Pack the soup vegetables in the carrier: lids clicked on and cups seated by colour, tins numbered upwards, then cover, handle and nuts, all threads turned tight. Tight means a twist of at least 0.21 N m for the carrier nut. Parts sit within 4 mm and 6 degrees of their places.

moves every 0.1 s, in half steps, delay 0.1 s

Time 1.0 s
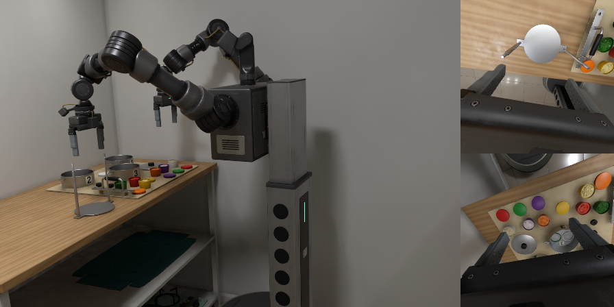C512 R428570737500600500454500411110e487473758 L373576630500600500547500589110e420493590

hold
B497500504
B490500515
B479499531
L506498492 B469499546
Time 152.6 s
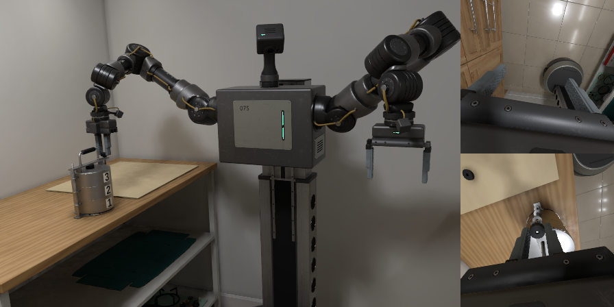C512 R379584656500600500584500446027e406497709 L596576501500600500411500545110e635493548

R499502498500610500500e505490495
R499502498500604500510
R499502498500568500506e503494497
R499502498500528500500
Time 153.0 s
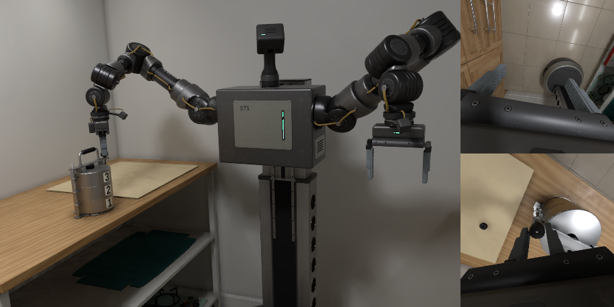C512 R379584655501600500525500403036e406496708 L596576501500600500411500545110e635493548

R498500501500506500500
hold
hold
hold
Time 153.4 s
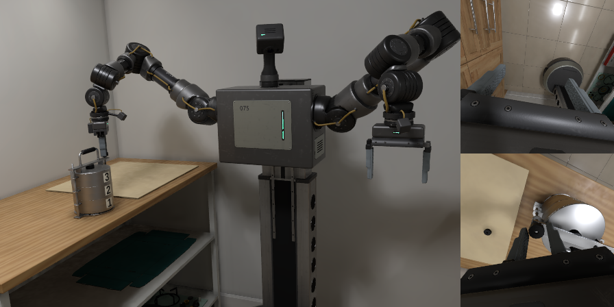C512 R379585655501600500520500402033e406496708 L596576501500600500411500545110e635493548

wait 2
R500500500500454500500
R502500499500408500500
R502498499500386500500
R500500500500384500500
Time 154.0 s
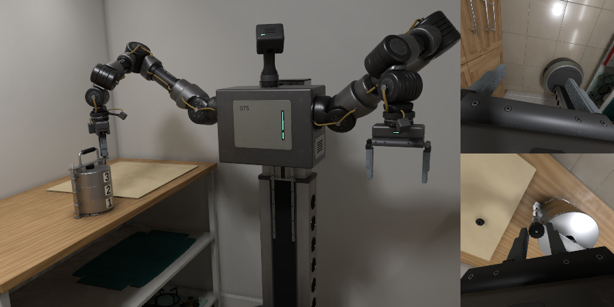C512 R379585655501600500549500413033e406495707 L596576501500600500411500545110e635493548

R501500502500382500500
R501500502500382500500e511484493
R500500500500384500500
R500500500500386500500
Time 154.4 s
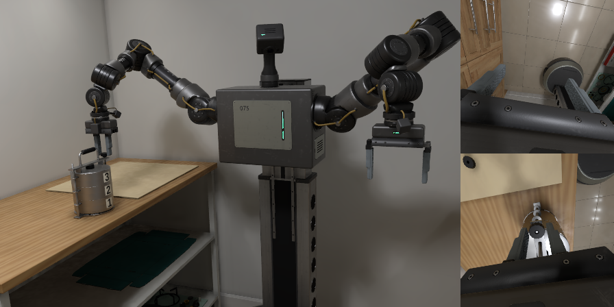C512 R379585655500600501598500478033e408493706 L596576501500600500411500545110e635493548

R500498500500386500500
R500500500500384500500
R500500500500384500500e508484492
R500500500500384500500
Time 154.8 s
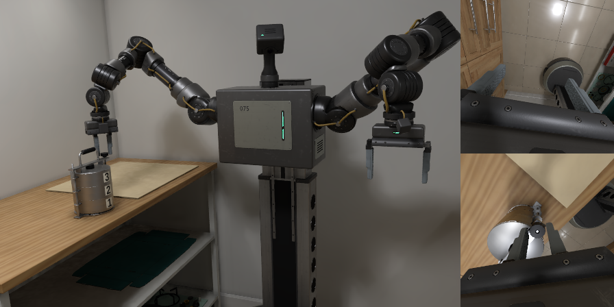C512 R379584655500600501582500557033e409490705 L596576501500600500411500545110e635493548

R500498500500384500500
R500500500500386500500
R500500500500384500500
R500500500500382500500e508486492
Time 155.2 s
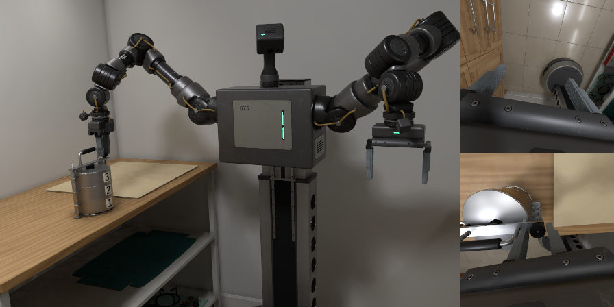C512 R379584655499600500514500599033e411488703 L596576501500600500411500545110e635493548

R500500500500384500500
R500500500500384500500
R500500500500386500500
R500500500500384500500e499504504
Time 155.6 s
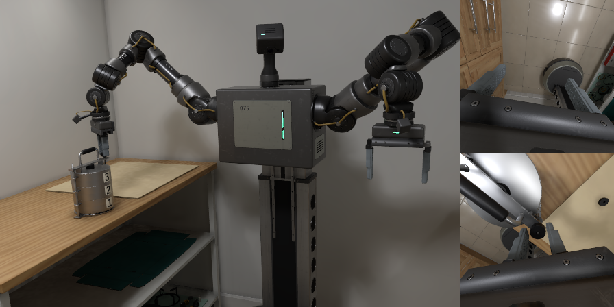C512 R379585655499600500436499577033e412485701 L596576501500600500411500545110e635493548

R501500502500382500500
R500500500499384498500
R500498500500384500500
R500498500500386500500e501498498
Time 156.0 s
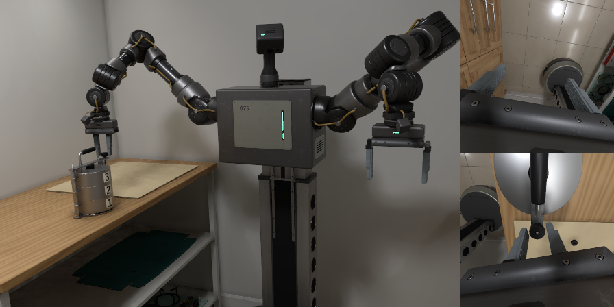C512 R379585655500600500400500503033e412485701 L596576501500600500411500545110e635493548

R500500500500384500500e494512510
R500500500500384500500
R498500501500384500500
R500500500500394500477
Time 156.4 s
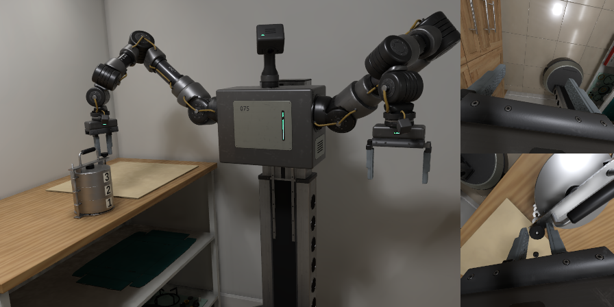C512 R379584655500600499430500428033e412486702 L596576501500600500411500545110e635493548

R502500499500434500500
R502500499500484500500
R499500498500544500500
R499500498500590500500
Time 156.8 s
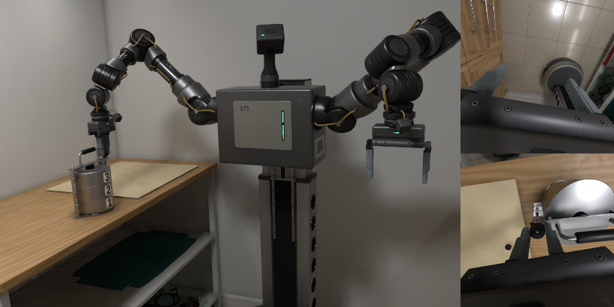C512 R379584656500600500472500404027e413484701 L596576501500600500411500545110e635493548

R499500498500612500500
R499500498500616500500
R499500498500616500500
R499500498500616500500
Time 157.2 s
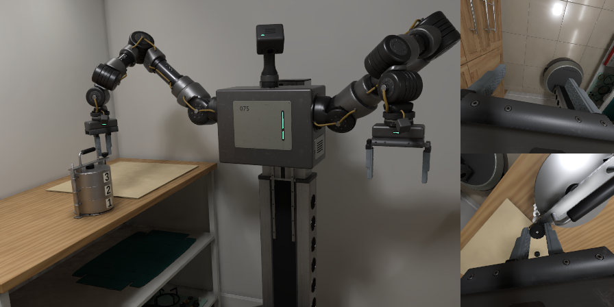C512 R379585655500600500416500446027e411487703 L596576501500600500411500545110e635493548

R499500498500616500500
R499500498500616500500
R499500498500614500500
R499500498500614500500
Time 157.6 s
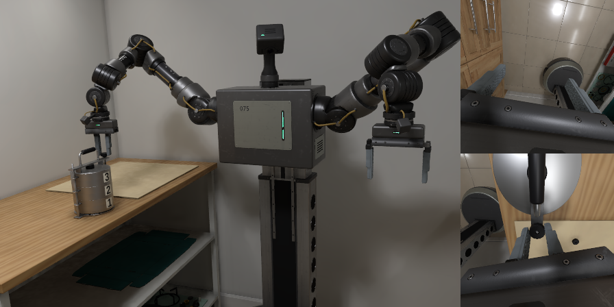C512 R379585655500600500404500526027e410490705 L596576501500600500411500545110e635493548

R499500498500616500500
R499500498500614500500
R499500498500616500500e495508503
R499500498498618501500
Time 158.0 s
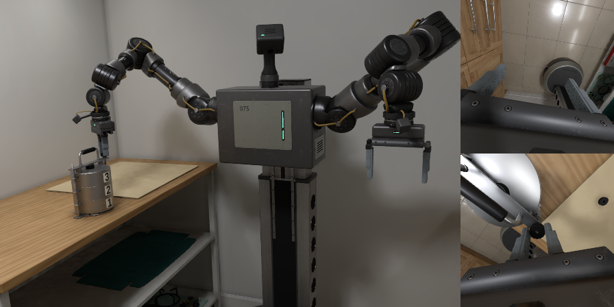C512 R379585656500600500453499588027e408492706 L596576501500600500411500545110e635493548

R499500498498614501500
R499500498500614500500
R499500498500616500500
R499500498498618501500
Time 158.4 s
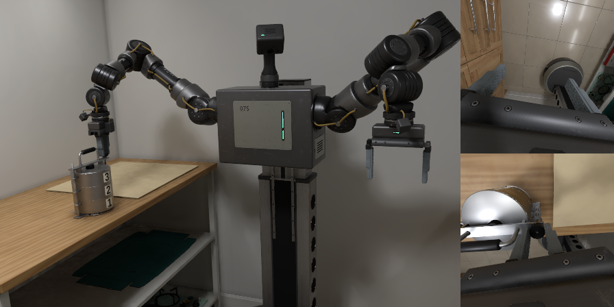C512 R379585656500600501533499594027e407494707 L596576501500600500411500545110e635493548

R499500498498616501500
R499500498500616500500
R499500498500616500500e495508503
R499500498500616500500
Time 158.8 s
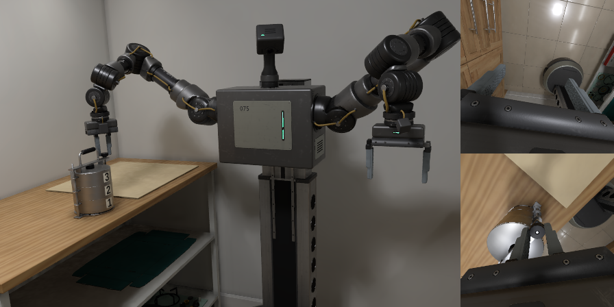C512 R379585656500600501592499538027e406497708 L596576501500600500411500545110e635493548

R499500498500616500500e505488497
R499500498500614500500
R499500498500616500500e502496499
R499500498500616500500
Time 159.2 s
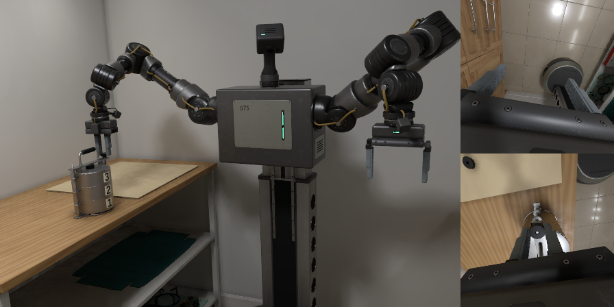C512 R379585656501600500591500458027e406497708 L596576501500600500411500545110e635493548

R499500498500616500500
R499500498500606500510
R499500498500572500506
R499500498502532499500
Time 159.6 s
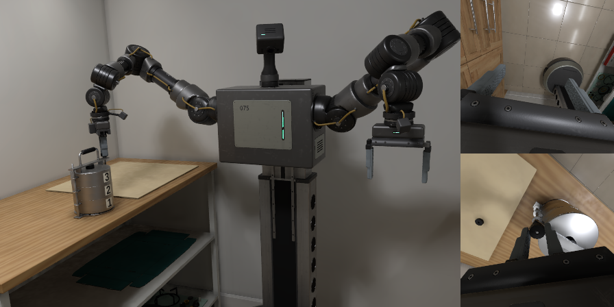C512 R379585655501600499532499405032e405499709 L596576501500600500411500545110e635493548

hold
R501500502500500500500
hold
hold
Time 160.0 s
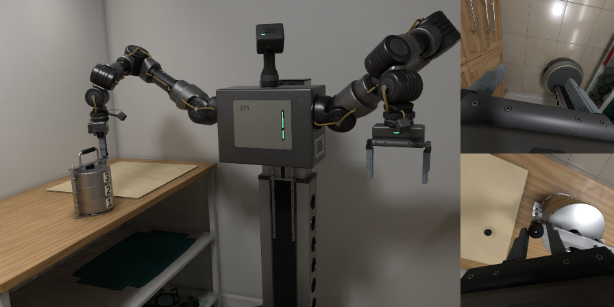C512 R379585655501600500519500402033e404499709 L596576501500600500411500545110e635493548

hold
hold
R502500499500454500500
R502500499500408500500
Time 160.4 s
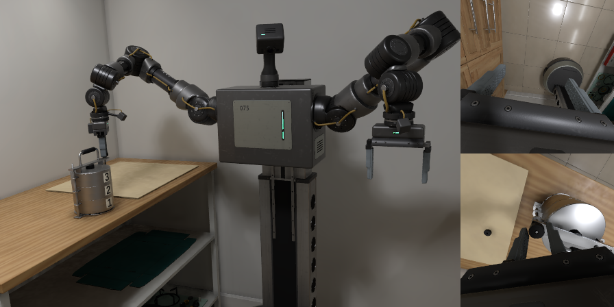C512 R379585655501600500521500402033e405499709 L596576501500600500411500545110e635493548

R500500500500386500500
R500498500500384500500
R500498500500384500500e510482491
R500500500500384500500
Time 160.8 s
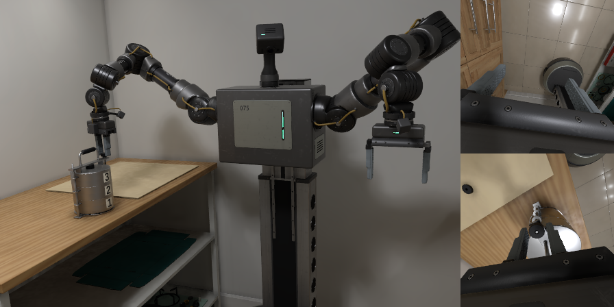C512 R379585655501600500585499447033e405497708 L596576501500600500411500545110e635493548

R500500500500384500500
R500500500500384500500
R499500502500384500500
R498500501498386501500
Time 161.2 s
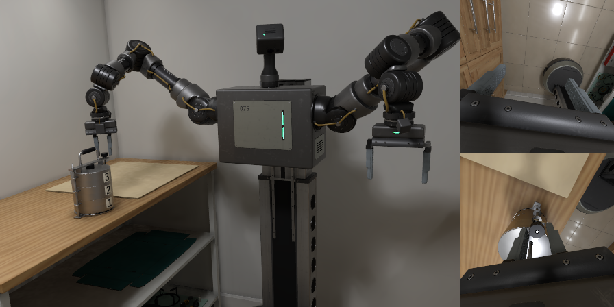C512 R379585655500600501596499528033e407494707 L596576501500600500411500545110e635493548

R500500500498384501500
R502500499500384500500e510482491
R500500500500384500500
R500498500500384500500
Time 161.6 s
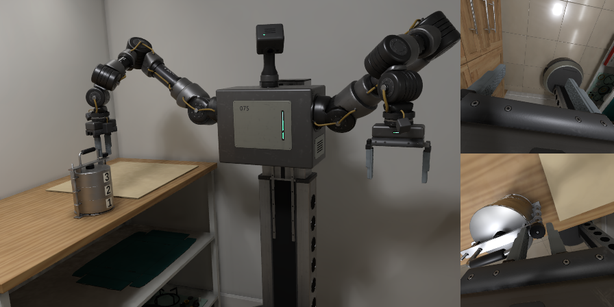C512 R379585655500600501544499590033e408492705 L596576501500600500411500545110e635493548

R500498500500384500500
R500500500500384500500
R500500500500384500500
R500500500498384501500
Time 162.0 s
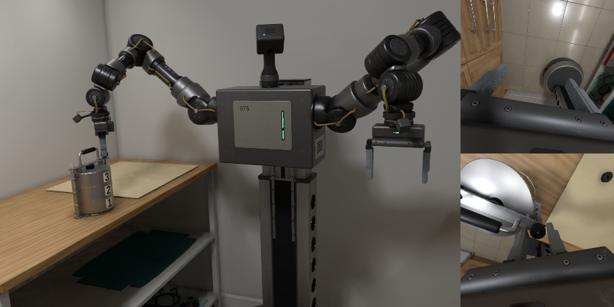C512 R379585655500600501464499593033e410489704 L596576501500600500411500545110e635493548

R500500500498384501500
R500500500500384500500
R500500500500384500500e509484487
R500500500500384500500
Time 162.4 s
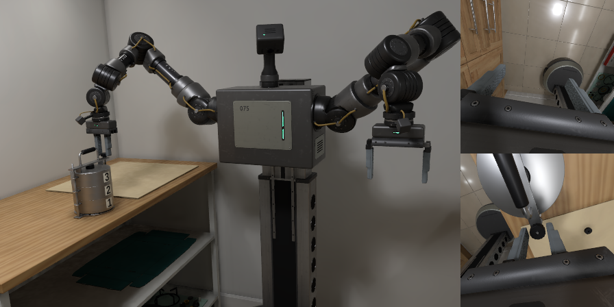C512 R379585655500600500406500535033e411487703 L596576501500600500411500545110e635493548

R502498499500386500500
R500498500500386500500e497504505
R501500502500384500500
R499502502500384500500
